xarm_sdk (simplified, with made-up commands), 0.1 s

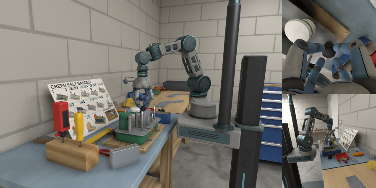R 374 139 136, 0 0 -100, -5 -100 0, 37, tips 0 -28 156, 28 0 157, 0 28 157, -28 0 157. Base. Camera -93 1059 370, 45 -88 -17, -89 -46 1
arm.set_servo_cartesian([374.5, 138.8, 136.1, 179.8, 0.1, -2.9])
arm.set_gripper_position(197)
arm.move_thumb(0.0, -28.2, 156.2)
arm.move_index(27.8, 0.0, 157.1)
arm.move_middle(0.0, 28.0, 157.0)
arm.move_ring(-28.2, 0.0, 157.1)
base.move(0.0, 0.0, 0.0)

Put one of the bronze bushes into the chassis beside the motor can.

arm.set_servo_cartesian([379.9, 135.6, 159.1, 179.8, 0.1, 0.1])
arm.set_gripper_position(119)
arm.move_thumb(0.0, -21.2, 153.2)
arm.move_index(13.8, 0.0, 151.1)
arm.move_middle(0.0, 14.0, 151.0)
arm.move_ring(-14.3, 0.0, 151.1)
